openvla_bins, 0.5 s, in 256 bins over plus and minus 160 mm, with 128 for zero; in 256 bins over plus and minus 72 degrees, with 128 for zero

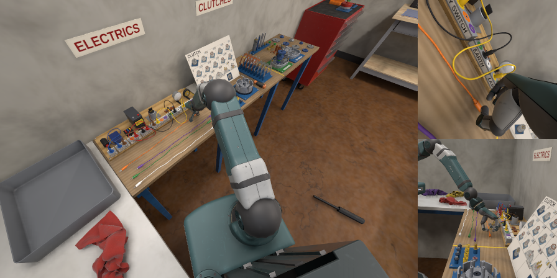R -91 -174 1058, 26 30 92, -71 -59 39, 8, tips 18 31 106, 18 63 108, 6 44 74. Base. Camera 1629, 0 -59 -81

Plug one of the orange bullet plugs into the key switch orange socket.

128 139 144 128 128 128 21 128 128 128 128 128 128 128 128 128 128 128 128
